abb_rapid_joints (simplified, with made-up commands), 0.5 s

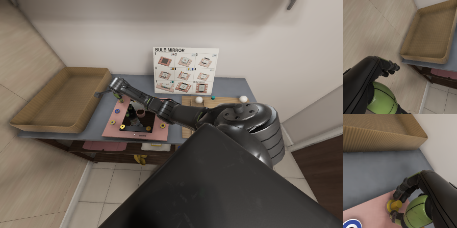R joints 48 6 -26 55 4 -63 32, 684 -165 50, 5 0 -100, 98 -18 5, 22, tips 15 28 124, 24 65 125, 6 65 125, -10 41 62, -22 40 56. L joints 114 62 -73 111 86 -97 48, 442 274 450, 0 0 -100, -100 0 0, 96, tips 15 12 123, 21 -106 124, 4 -106 125, -13 -107 122, -28 -104 102. Torso joints 461. Base. Head -44 55. Camera 76 -48 619, 41 -40 -82, -69 -72 0
T_ROB_R: MoveAbsJ [47.5,5.9,-26.0,55.5,3.6,-62.9,31.7], v10, fine, tool0;
T_ROB_R: g_MoveTo 21.9;
T_ROB_R: Set_thumb [14.6,28.2,124.5];
T_ROB_R: Set_index [24.0,65.3,125.3];
T_ROB_R: Set_middle [6.1,65.0,125.2];
T_ROB_R: Set_ring [-9.7,40.5,62.2];
T_ROB_R: Set_little [-21.7,40.2,55.9];
T_ROB_L: MoveAbsJ [114.3,62.2,-73.3,111.3,86.5,-97.1,48.1], v10, fine, tool0;
T_ROB_L: g_MoveTo 96.0;
T_ROB_L: Set_thumb [15.1,12.0,123.1];
T_ROB_L: Set_index [21.1,-105.7,124.2];
T_ROB_L: Set_middle [4.0,-106.2,125.3];
T_ROB_L: Set_ring [-12.5,-106.9,121.5];
T_ROB_L: Set_little [-28.1,-104.4,102.2];
Set_torso [461.2];
Set_base [0.0,0.0,0.0];
Set_head [-44.0,55.1];

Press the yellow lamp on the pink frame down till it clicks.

T_ROB_R: MoveAbsJ [52.9,4.9,-25.2,49.2,5.5,-63.7,29.0], v60, fine, tool0;
T_ROB_R: g_MoveTo 21.8;
T_ROB_R: Set_thumb [14.7,27.7,124.5];
T_ROB_R: Set_index [24.0,65.0,125.2];
T_ROB_R: Set_middle [6.1,64.8,125.2];
T_ROB_R: Set_ring [-9.7,40.2,65.7];
T_ROB_R: Set_little [-20.7,39.2,59.0];
Set_base [-0.1,0.0,0.0];
Set_head [-43.8,55.0];
